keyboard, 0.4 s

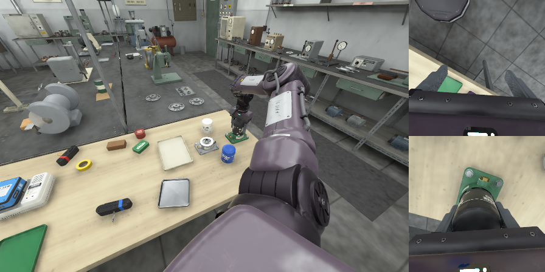R 200 525 672, 0 100 0, -75 0 66, 68. L -463 315 -193, 0 100 0, -59 0 -81, 110. Base. Head -54 41. Camera 593, 0 66 75, 100 0 0

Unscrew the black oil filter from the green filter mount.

R> q6 x10
